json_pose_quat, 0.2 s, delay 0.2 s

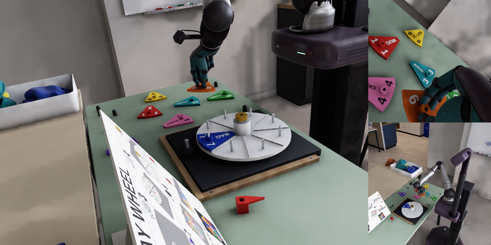R 438 -28 130, 0 0 -100, 3 -100 0, 11, tips 15 33 124, 24 58 125, 6 58 126, -10 43 56, -22 41 51. Base. Camera 758 813 448, -25 -86 -45, -93 34 -12
{"arm": {"position": [0.438, -0.028, 0.130], "rotation": [0.001, 1.000, 0.015, 0.002], "gripper": 0.011, "thumb": [0.015, 0.033, 0.124], "index": [0.024, 0.058, 0.125], "middle": [0.006, 0.058, 0.126], "ring": [-0.010, 0.043, 0.056], "little": [-0.022, 0.041, 0.051]}, "base": [0.000, 0.000, 0.000]}

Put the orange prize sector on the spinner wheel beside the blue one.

{"arm": {"position": [0.458, 0.093, 0.141], "rotation": [-0.002, 1.000, -0.010, 0.001], "gripper": 0.000, "thumb": [0.016, 0.048, 0.120], "index": [0.023, 0.051, 0.123], "middle": [0.006, 0.050, 0.122], "ring": [-0.011, 0.043, 0.056], "little": [-0.021, 0.041, 0.052]}}
